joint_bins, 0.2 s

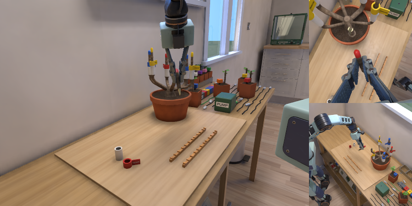R joints 32 42 62 115 106 -56 95, 531 64 234, 31 -21 -93, -42 -91 7, 12. Torso joints 424. Camera -50 416 376, 86 -38 -33, -42 -91 -4

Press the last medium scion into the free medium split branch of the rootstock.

115 121 119 129 117 122 161 0 128
